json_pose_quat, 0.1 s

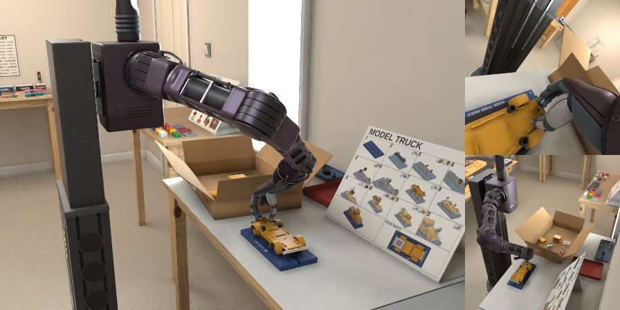R 335 -228 61, 0 1 -100, -48 87 1, 25, tips 12 20 105, 20 58 106, 5 58 105, -8 33 55, -18 33 50. Base. Camera -217 -1262 575, 39 88 -28, 91 -41 -1
{"arm": {"position": [0.335, -0.228, 0.061], "rotation": [0.001, -0.250, 0.968, 0.004], "gripper": 0.025, "thumb": [0.012, 0.020, 0.105], "index": [0.020, 0.058, 0.106], "middle": [0.005, 0.058, 0.105], "ring": [-0.008, 0.033, 0.055], "little": [-0.018, 0.033, 0.050]}, "base": [0.000, 0.000, 0.000]}

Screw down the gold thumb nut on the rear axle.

{"arm": {"position": [0.335, -0.228, 0.060], "rotation": [0.000, -0.469, 0.883, 0.001], "thumb": [0.012, 0.021, 0.105], "index": [0.020, 0.059, 0.106], "ring": [-0.008, 0.033, 0.056], "little": [-0.017, 0.033, 0.050]}}
